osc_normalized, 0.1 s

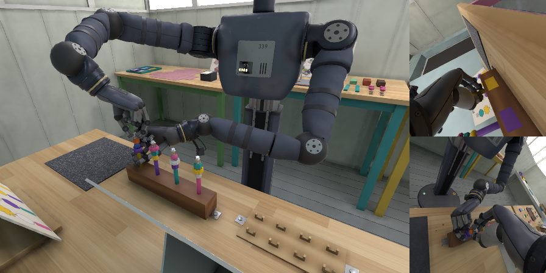R 499 -217 151, 5 4 -100, -64 76 0, 5, tips 14 37 124, 24 56 126, 6 57 125, -10 43 56, -22 42 51. L 507 -212 66, 96 -11 -25, 12 99 0, 0, tips 15 -40 123, 24 -54 126, 5 -48 125, -10 -43 56, -22 -42 51. Base. Camera 885 204 407, -79 -41 -46, -45 89 -3

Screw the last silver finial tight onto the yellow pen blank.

[-0.005, 0.002, 0.000, 0.020, 0.014, -0.319, 1.00, 0.000, 0.000, 0.000, 0.000, -0.003, -0.006, 0.000, 0.000, 0.000, 0.000, 0.000, 0.000, 0.000, 0.000, 0.000, 0.000, 0.000, 0.000, 0.000, 0.000, 0.000, 1.00, 0.000, 0.000, 0.000, 0.000, 0.000, 0.000, 0.000, 0.000, 0.000, 0.000, 0.000, 0.000, 0.000, 0.000, 0.000, 0.000, 0.000, 0.000]
